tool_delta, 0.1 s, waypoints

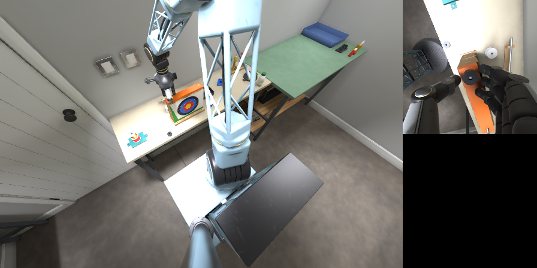R -197 606 615, -1 100 3, -26 -3 96, 44, tips 0 -32 175, 30 28 177, 0 35 179, -30 24 176. Base. Camera 864, 0 87 50, 100 0 0

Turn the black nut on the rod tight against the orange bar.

R501504500500502437501t500497500i500504501m500499499r500507501 B500500500
